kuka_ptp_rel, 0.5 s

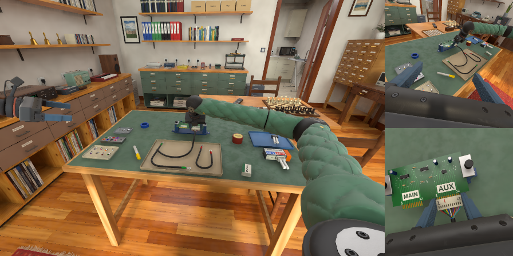R joints 74 65 -73 98 -121 86 72, 844 -549 66, 33 -29 -90, -65 -76 0, 51. L joints 59 22 -28 89 99 -78 138, 879 27 291, 5 -94 -34, -100 -2 -8, 110. Torso joints 534. Camera 138 -53 527, 73 -49 -47, -55 -83 0

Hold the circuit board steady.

R: PTP_REL {A1 0.06, A2 0.03, A3 0.04, A4 0.39, A5 0.09, A6 0.41, A7 0.32}
R: GRIP(61.5)
L: PTP_REL {A1 -0.04, A2 0.08, A3 0.07, A4 0.22, A5 0.03, A6 0.01, A7 0.10}
